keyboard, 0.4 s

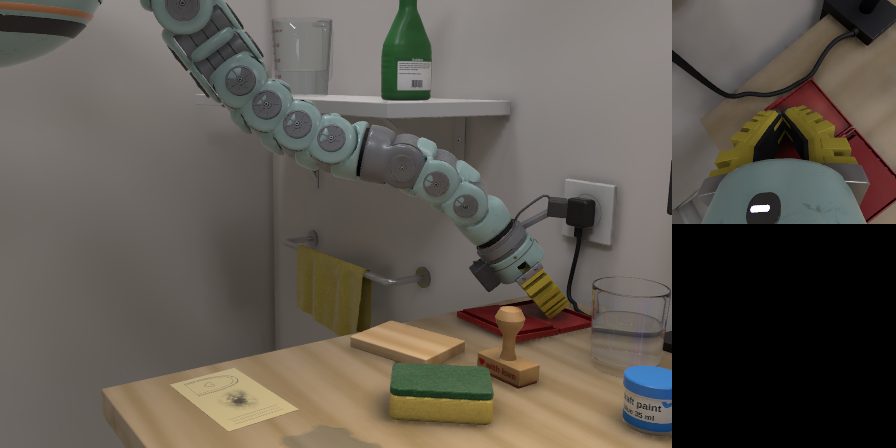R 290 290 934, 65 76 0, 0 0 -100, 0. Camera 309, 0 19 98, 100 0 0

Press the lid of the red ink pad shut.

> a16 w16 q12
